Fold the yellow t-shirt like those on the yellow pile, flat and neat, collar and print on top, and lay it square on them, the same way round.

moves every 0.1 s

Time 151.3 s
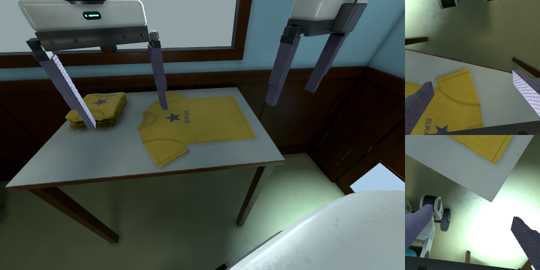C542 R554546333500600500589500546128e611501290 L464547315500600500412500453128e424492252 E472542

hold
E510507
E535523
E566543
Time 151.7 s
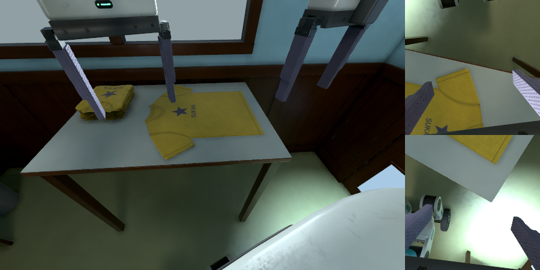C545 R562545328500600500592500539128e616500281 L471546318500600500408500461128e426491259 E477545

E588557
E592560
E574548
hold
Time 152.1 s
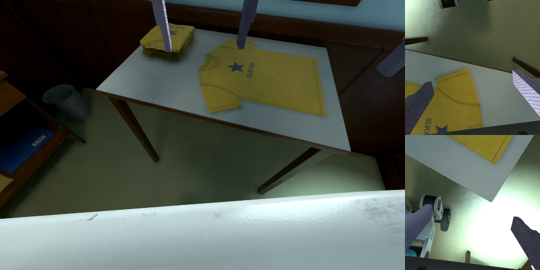C559 R593540302500600500600500504128e626495239 L504542325500600500400500496128e441486286 E498559

hold
hold
hold
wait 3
R500499500 L500499500
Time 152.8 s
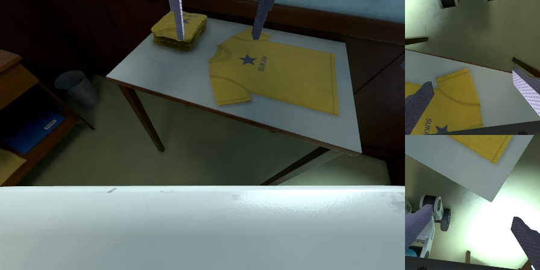C560 R596540299500600500600500500128e627495234 L508541325500600500400500500128e443486288 E500560

R500494500e500494500 L500494500e500494500
R500486500e500486500 L500486500e500486500
R500479500e500480500 L500479500e500480500
R500475500e499477500 L500475500e501478499
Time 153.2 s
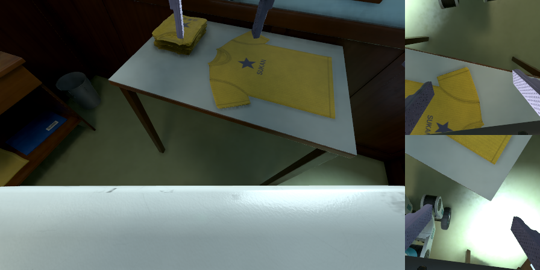C560 R596539299500600500600500500128e626494234 L508541325500600500400500500128e444486288 E500560

R500476500e499477500 L500476500e501479499
R500478500e499479500 L500478500e501480500
R500480500e500480500 L500481500e500480500
R500481500e501481500 L500482500e500480500
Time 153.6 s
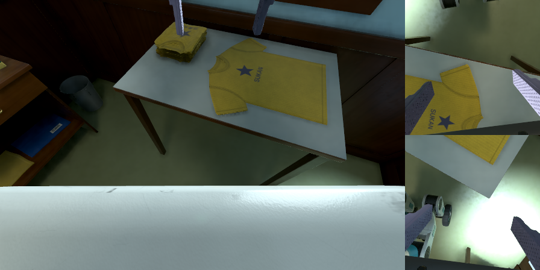C560 R596538299500600500600500500128e626494234 L508539325500600500400500500128e444486288 E500560

R500481500e501481500 L500481500e500480500
R500481500e500480500 L500480500e500480500
R500484500e501482500 L500483500e499481501
R500491500e502488500 L500491500e498486501
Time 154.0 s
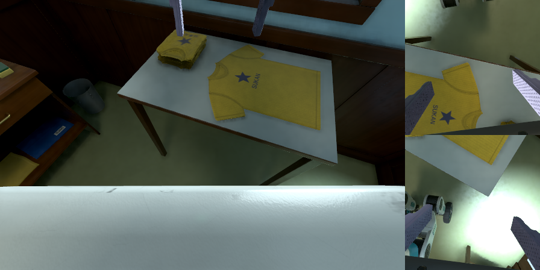C560 R596539299500600500600500500128e626494234 L508540325500600500400500500128e444486288 E500560

L500498500
hold
hold
hold
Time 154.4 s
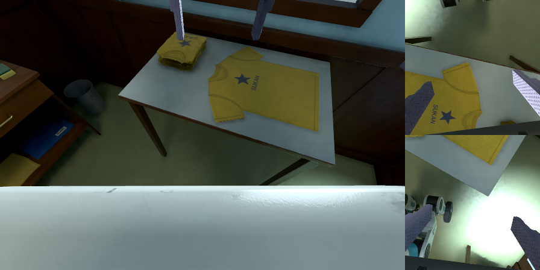C560 R596540299500600500600500500128e627495234 L508541325500600500400500500128e443486288 E500560

hold
B501500502
B504500510
B508500521
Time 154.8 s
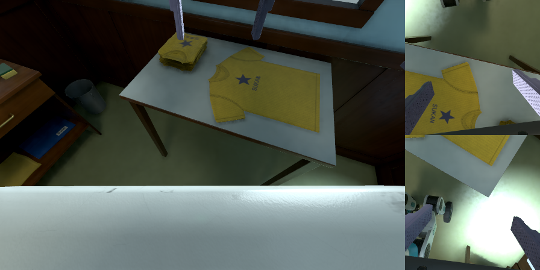C560 R596540299500600500600500500128e626495234 L508541325500600500400500500128e443486288 E500560

B513500532
R499500501 B517501541
R499500501 L499500501 B521501550
B524501558
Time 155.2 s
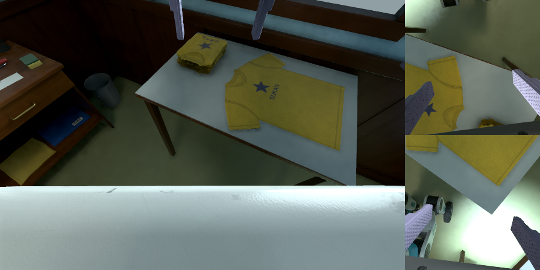C560 R596540299500600500600500500128e626495234 L508541325500600500400500500128e443486288 E500560

R499500501 B527501565
B529502570
R499500501 L499500500 B530502574
B531503576
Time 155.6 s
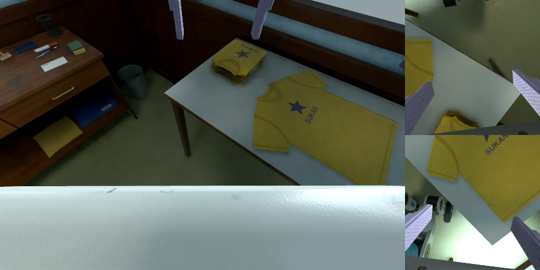C560 R595540299500600500600500500128e626494234 L507541325500600500400500500128e443486288 E500560

B531503577
B531502576
B530502574
B528502570
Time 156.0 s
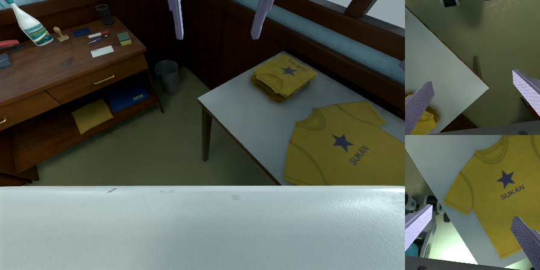C560 R595540299500600500600500500128e626494234 L507541325500600500400500500128e443486288 E500560

B526502565
B524501558
B521501550
R501500499 B517501542
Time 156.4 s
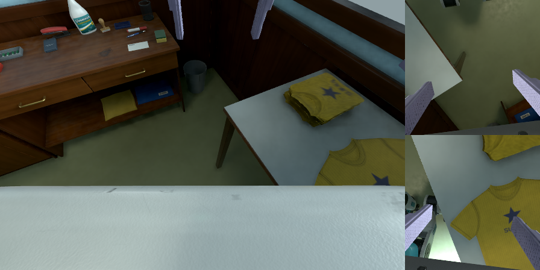C560 R595540299500600500600500500128e626494234 L507541325500600500400500500128e443486288 E500560

B513500532
L501500499 B508500521
B504500510
R501500499 B501500501
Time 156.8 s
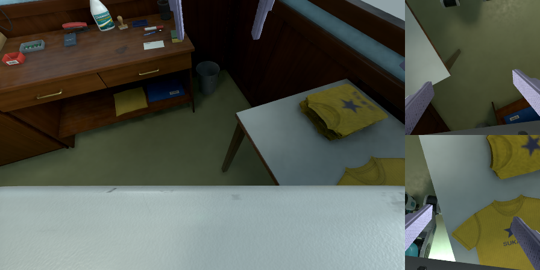C560 R595540299500600500600500500128e626494234 L508541325500600500400500500128e443486288 E500560

R501499499 B502500492
B504500484
B506500477
R501501500 L501500501 B508500470
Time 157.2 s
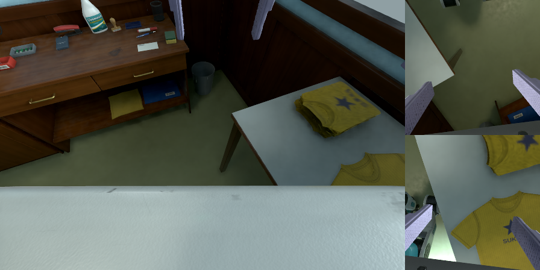C560 R596540299500600500600500500128e627495234 L508541325500600500400500500128e443486288 E500560

B510499463
L501500500 B512499456
B513499450
B514500444
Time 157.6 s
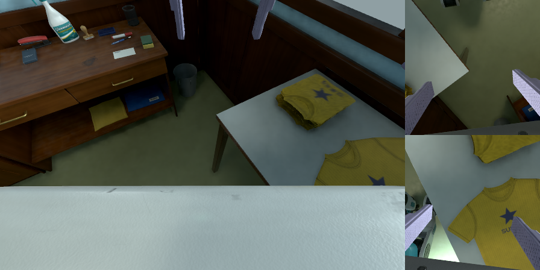C560 R596540299500600500600500500128e627495234 L508541325500600500400500500128e444486288 E500560

R500500499 B515500439
B517499434
L501500500 B518498430
R501500500 B519498426
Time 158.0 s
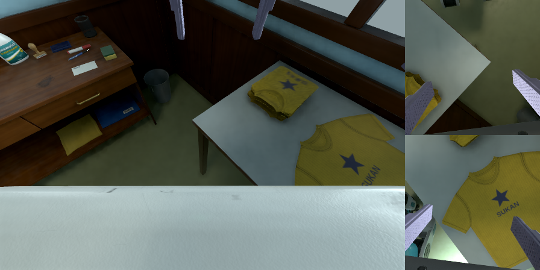C560 R596540299500600500600500500128e627495234 L508541325500600500400500500128e444486288 E500560

B519499423
B520499421
B521499420
B521498419
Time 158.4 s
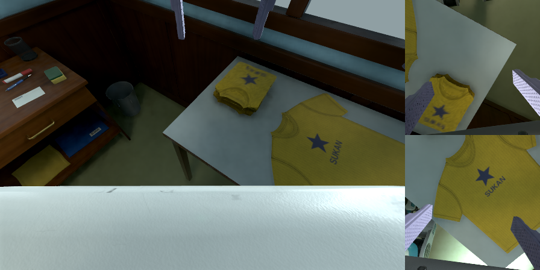C560 R596540299500600500600500500128e627495234 L508541325500600500400500500128e444486288 E500560

B521498419
B520498419
B520499421
B519499423
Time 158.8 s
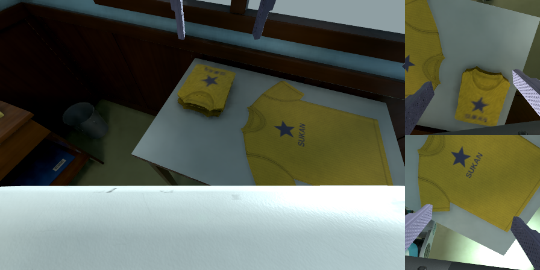C560 R596540299500600500600500500128e627495234 L508541325500600500400500500128e444486288 E500560

B519499425
B518499429
B517499433
B516499438
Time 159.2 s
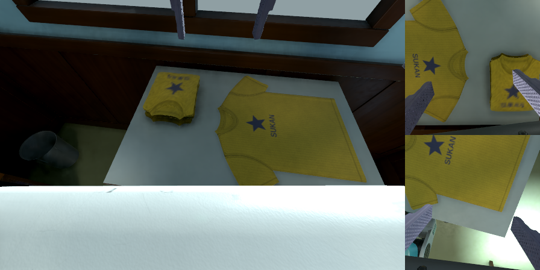C560 R596540299500600500600500500128e627495234 L508541325500600500400500500128e444486288 E500560

B515499443
B513499448
B512499454
R499500500 B510500461
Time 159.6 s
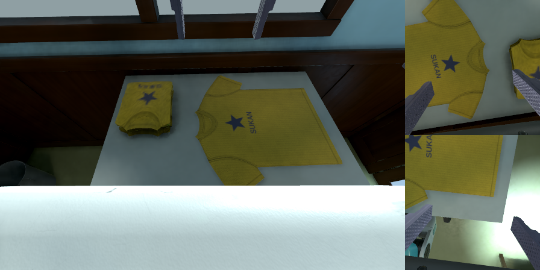C560 R596540299500600500600500500128e627495234 L508541325500600500400500500128e444486288 E500560

L499500500 B508500468
B506500476
R500499500 B504500483
R500500501 L499500500 B502500490
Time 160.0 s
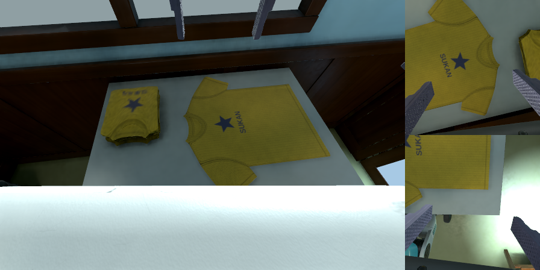C560 R596540299500600500600500500128e627495234 L508541325500600500400500500128e444486288 E500560

hold
hold
hold
hold
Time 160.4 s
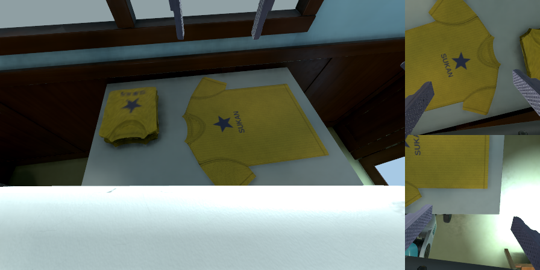C560 R596540299500600500600500500128e627495234 L508541325500600500400500500128e443486288 E500560

R498501499500501501500
R494502498499502503500
R491503497498502505500
R489504497498503507500e501502498
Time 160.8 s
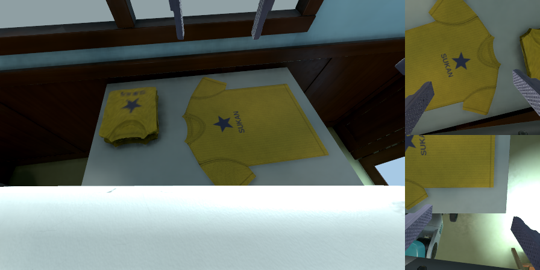C560 R593541298494600498600506497128e627495234 L508541325500600500400500500128e443486288 E500560

R486505495497505509500e502503496
R482505493496506510500e503504497
R479504493496507512500e503505497
R476503493495508514500e503505497
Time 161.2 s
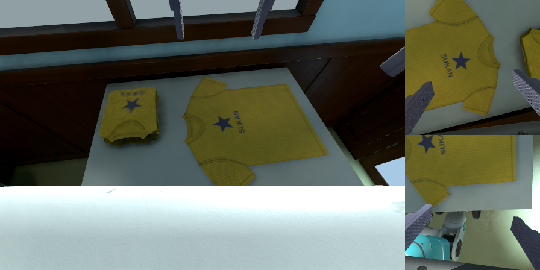C560 R584543295477597494597522486128e628497233 L508541325500600500400500500128e443486288 E500560

R474501492493509515500e503505498
R471499492492510517500e504507497
R468496492491511519500e504508497
R467492492489512520500e504508497
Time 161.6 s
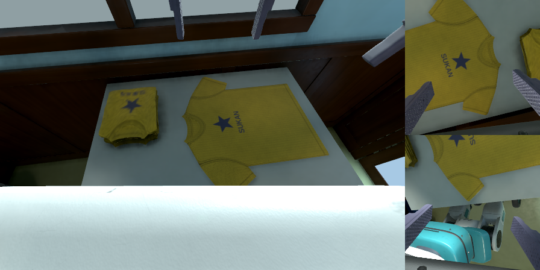C560 R571542292451586488584543467128e629500231 L508541325500600500400500500128e443486288 E500560

R466487493487514521500e505509497
R466482495484515523500e505510497
R467477497482515524500e505511497
R469472499480515525500e505512497
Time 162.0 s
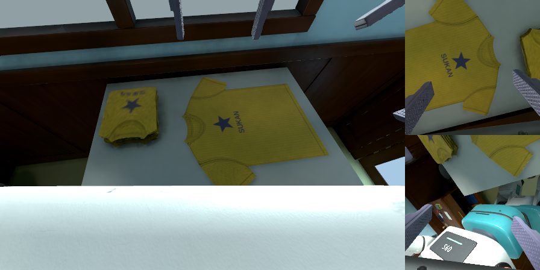C560 R556533290421560484555556437128e631504230 L508541325500600500400500500128e443486288 E500560

R473466503478516526500e505512496
R478461508475516527500e505513496
R484458513472515528500e505513498
R491456518469514529500e505514498
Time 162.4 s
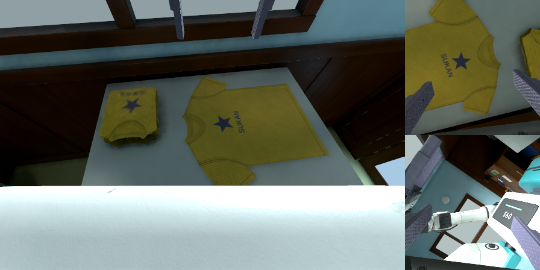C560 R547516294402516491515538409128e633509228 L508541325500600500400500500128e443486288 E500560

R499455524466513530500e505515498
R508457530464512530500e505516498
R517461536462510531500e505516497
R525467541460508533500e504515499
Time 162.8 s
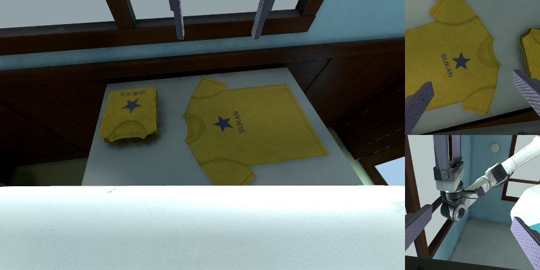C560 R552497308405470512493482402128e635515228 L508541325500600500400500500128e443486288 E500560

R533477547458506535500e504516499
R540488551457504536500e503516501
R544501553457502537500e503516500
R545516556455501539500e503517500
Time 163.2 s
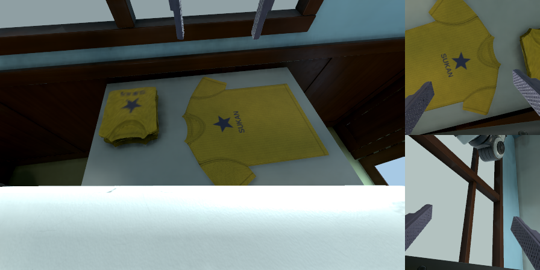C560 R570495331433443547517426435128e637522228 L508541325500600500400500500128e443486288 E500560

R545533558454500540500e502515503
R540554558452499540500e502517504
R528575555450498537500e502520505
R510581543453497528500e502518507
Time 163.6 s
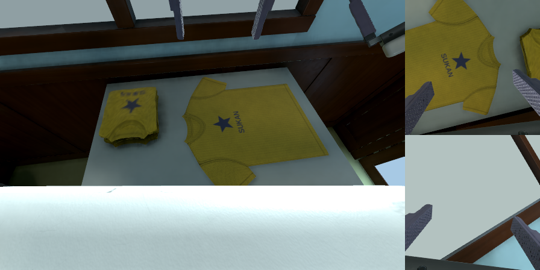C560 R585521356460462584565424496128e638531230 L508541325500600500400500500128e443486288 E500560

R493577529460496515500
R482566517467495504500
R479559509473495496500
R479552503477494491500e499509509 Le501500500
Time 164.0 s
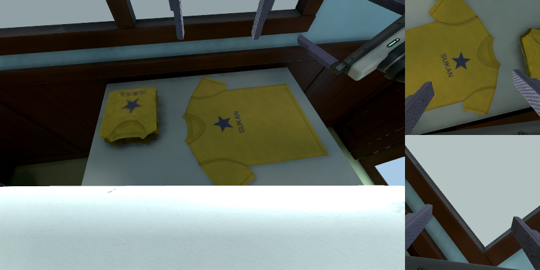C560 R577550362455502589567435536128e638538234 L508541325500600500400500500128e443486288 E500560

R481547498479493488500e499506510 Le500500499
R485544494480493486500e500503511
R488542491481493485500e498504513
R492538488482493485500e498504513 L500500500
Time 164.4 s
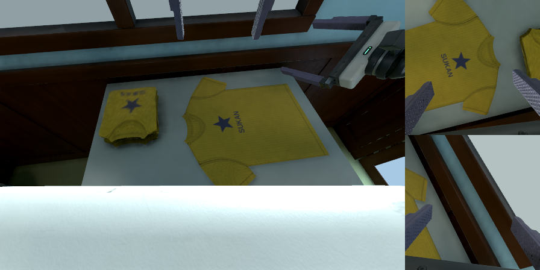C560 R570569359450538578548437561128e637540239 L508541325500600500400500500128e443486288 E500560

R497536486483493484500e498502513
R502532484484494484500
R506529482484494484500
R511525481485494484500
